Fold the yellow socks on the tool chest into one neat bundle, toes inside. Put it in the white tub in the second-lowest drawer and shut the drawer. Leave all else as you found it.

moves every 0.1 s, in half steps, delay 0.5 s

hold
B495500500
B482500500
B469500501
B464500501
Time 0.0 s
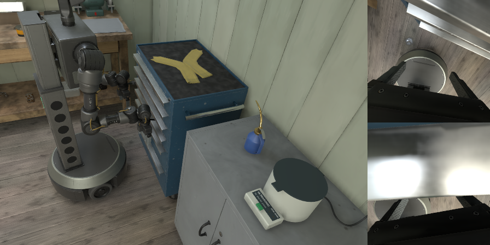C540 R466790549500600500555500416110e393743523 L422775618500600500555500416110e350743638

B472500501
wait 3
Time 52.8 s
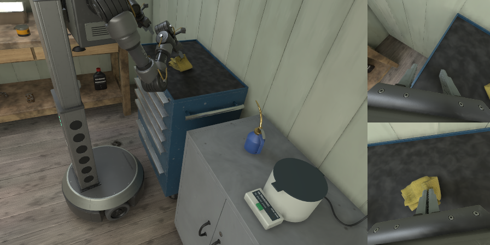C540 R514665597549580535558500419003e483656509 L461662670542581541570501428057e372656646

R494506506502498501500
hold
hold
hold
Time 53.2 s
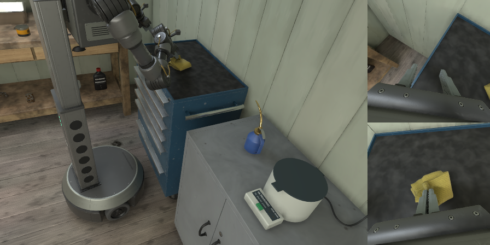C540 R507672606547579540565500424003e487654512 L461662670542581541570501428057e372656646

R499500502
R489502507
R477506514
R466510521
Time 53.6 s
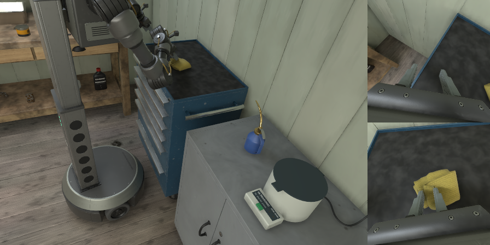C540 R505674608546579541566501425024e488653512 L461662670542581541570501428057e372656646

R463508524
R469486518
R484462511500500500520
R503450495498498503500
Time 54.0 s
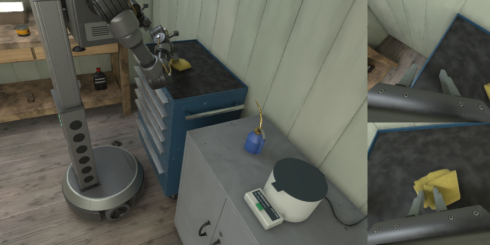C540 R505674608546579541566501425024e488653513 L461662670542581541570501428057e372656646

R521452482495496504539
R533470471494496506500
R534488469494496506535
R534502469493496507500
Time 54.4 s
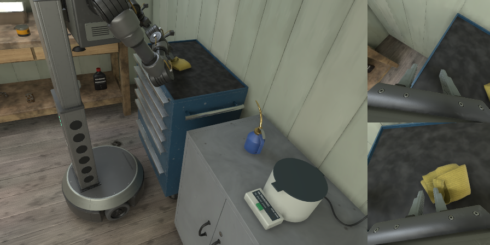C540 R499674613546579541566501425024e489651517 L461662670542581541570501428057e372656646

R533506471493494507528
R530506474494496506500
R524504477495496504500
R515502488496498502500
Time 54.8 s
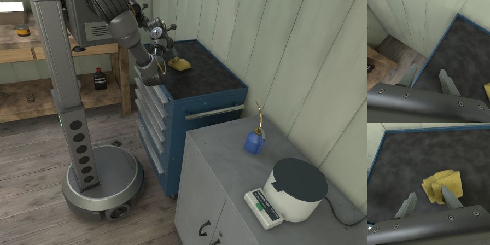C540 R501666610543581540568501426068e480655519 L461662670542581541570501428057e372656646

R506502494
hold
hold
hold
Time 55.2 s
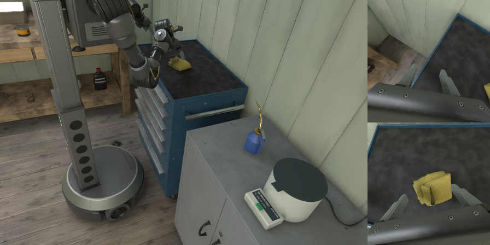C540 R508667604537585538570501429110e470659519 L461662670542581541570501428057e372656646

R512500489498502499500
R526500474495502497500
R549500453490504494500
R562502440486504491500
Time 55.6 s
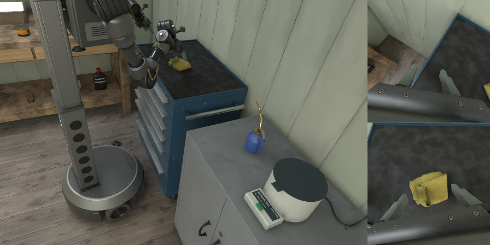C540 R509667603536586537571501430110e469659520 L461662670542581541570501428057e372656646

R565510439486504491500
R554520449488504493500
R530534472
R506542494497502498500
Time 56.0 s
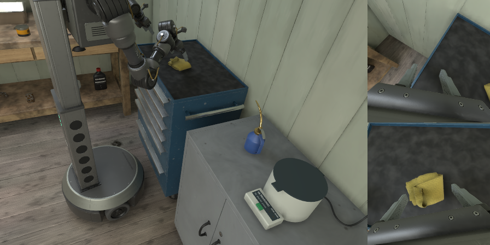C540 R513667600537586535570498429110e469659519 L461662670542581541570501428057e372656646

R483532515
R471514527
R465502532
R464502534
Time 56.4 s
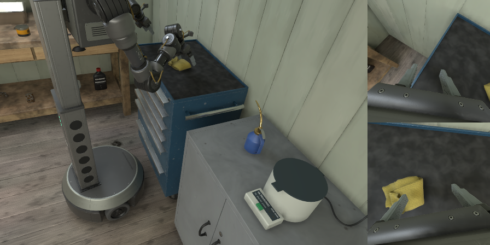C540 R524670589543587526568489427110e474659513 L461662670542581541570501428057e372656646

R463502536
R464500534
R464502534
R465500532
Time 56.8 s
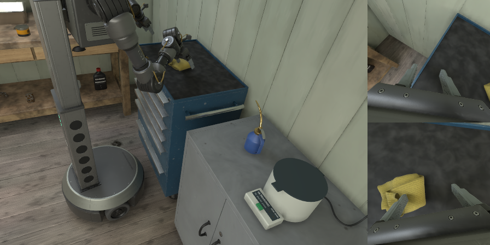C540 R521675592543587525567488427110e478658510 L461662670542581541570501428057e372656646

R471488531505498503500
R478476527512496507500
R489466517515494510500
R498464506518494509500
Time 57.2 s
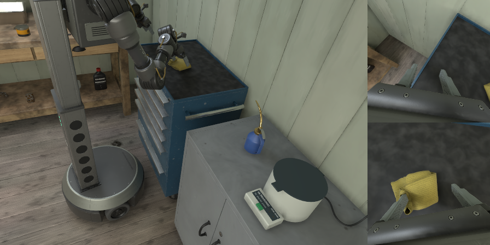C540 R514675599543587525567487427110e480657514 L461662670542581541570501428057e372656646

R503474499
Re480504506
hold
R502502501500500500500
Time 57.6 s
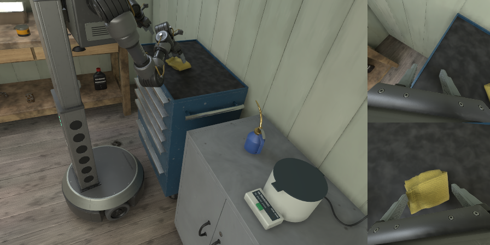C540 R509672604540587530569493428110e478656518 L461662670542581541570501428057e372656646

hold
hold
R503508502
R508518505
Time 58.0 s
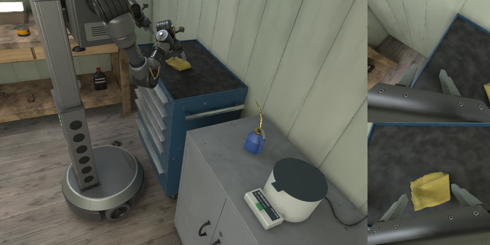C540 R509668605537586536571500429110e471658520 L461662670542581541570501428057e372656646

R512534507
R511544509
R506552506
R502550501
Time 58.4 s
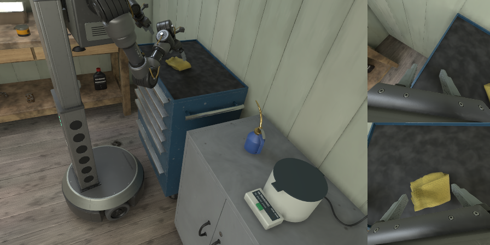C540 R509668605537586536571500429110e470658520 L461662670542581541570501428057e372656646

R500540500
R501530498
R500518500
hold
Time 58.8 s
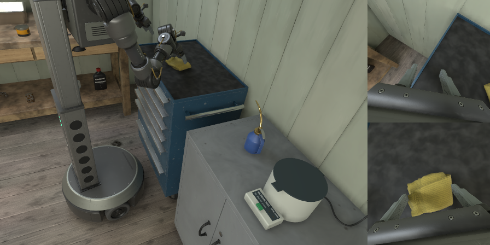C540 R511675606537586536570500429110e474658518 L461662670542581541570501428057e372656646

R498504499
R501504498499500502490
R501504498499500502490
R500504500499500502490
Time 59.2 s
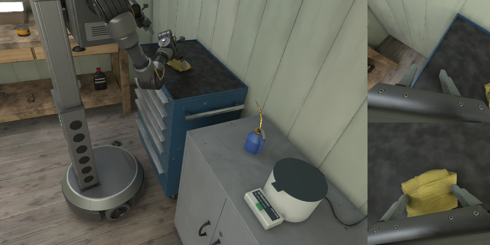C540 R511683607537585536570500429110e478657514 L461662670542581541570501428057e372656646

R498504499500500500490
R500504500500500500490
R501504498500500500490
R500504500499500502490
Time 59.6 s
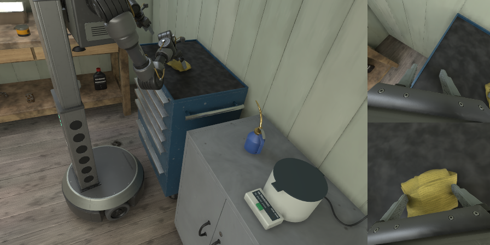C540 R511683606537585537570500429110e478657514 L461662670542581541570501428057e372656646

R500504500499500502490
R500504500500500500490
R500504500500500500490
R500504500500500500490
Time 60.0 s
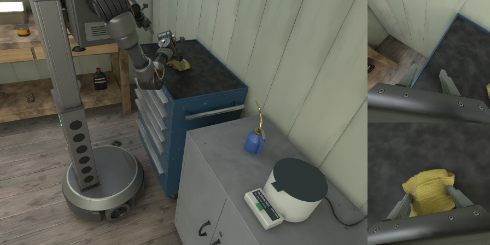C540 R511683606537585537570500429089e478657514 L461662670542581541570501428057e372656646

R498504499499498502490
R500504500499498502490
R498504499499500502490
R500504500500500500490
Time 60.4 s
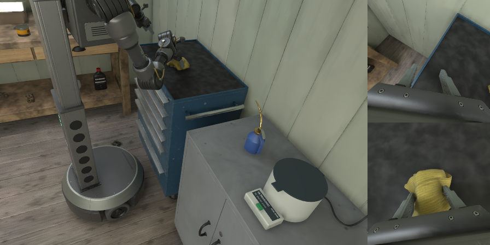C540 R511683607537585537570500429069e478657514 L461662670542581541570501428057e372656646

R501504498500500500490
R501504498500500500490
R500504500499500502490
R500502500499500502490
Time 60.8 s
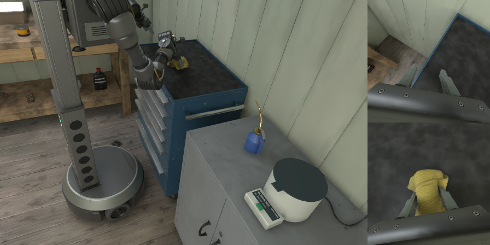C540 R511683607536586537571500430050e477657514 L461662670542581541570501428057e372656646

R500504500500500500490
R500504500500500500490
R500502500500500500490
R500502500499500502490
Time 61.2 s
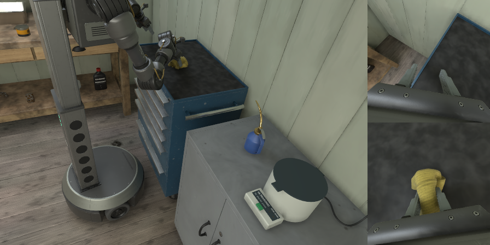C540 R511683606537585537571500429033e478657514 L461662670542581541570501428057e372656646

hold
R500504500
hold
hold
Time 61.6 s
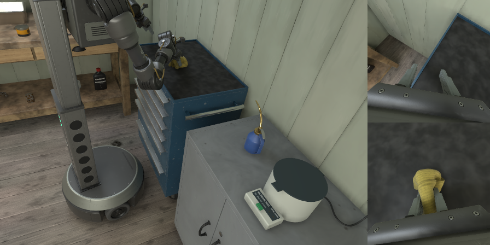C540 R511683606537585537571500429025e478657514 L461662670542581541570501428057e372656646

R500488500
R500472500
R500446500
R500428496500502500500
R508424479501506498500
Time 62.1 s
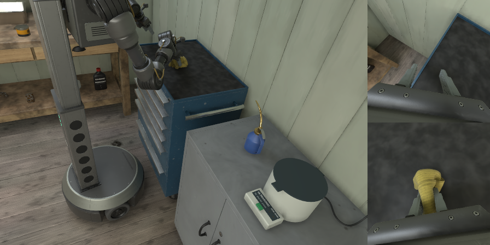C540 R511683606537586537571500429024e477657514 L461662670542581541570501428057e372656646

R518436457501512498500
R529456431502518497500
R538474410502522497500
R545486396502526494500
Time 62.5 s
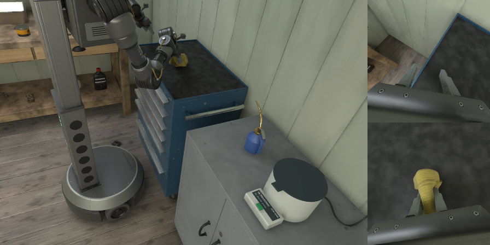C540 R511676606536586537571500430024e475658516 L461662670542581541570501428057e372656646

R546492394500528496500
R546494394503528495500
R544496393502528497500
R543496395503528495500
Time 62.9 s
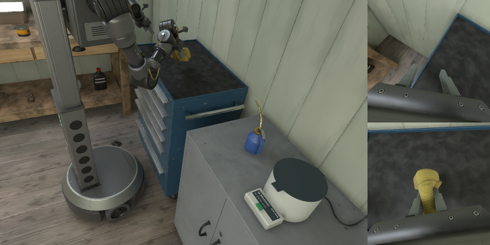C540 R516664595541584534563500422024e471659515 L461662670542581541570501428057e372656646

R541496401502528497500
R532498423502522497500
R521498447501514498500
R511498476499508497500
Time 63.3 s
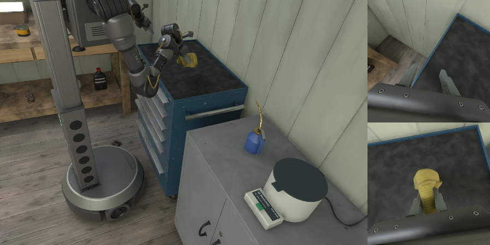C540 R524663577548583528551500414024e472661505 L461662670542581541570501428057e372656646

hold
hold
R500500500
hold
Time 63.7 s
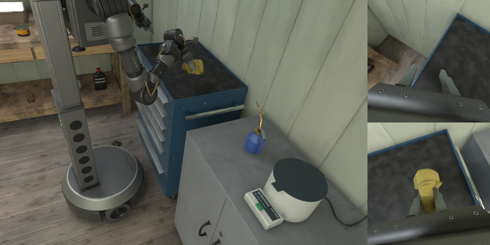C540 R531662558554581521536501407023e471662491 L461662670542581541570501428057e372656646

hold
hold
B494500492
B482500477
R499498494 L498498496 B468501459
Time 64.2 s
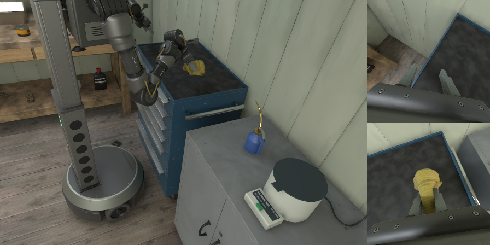C540 R532662557555581520535500406023e472662490 L461662670542581541570501428057e372656646

L494494490 B456502444
B448503435
R493496492 L496494494 B444503431
R498498499500502500500 B446503433
B451503439
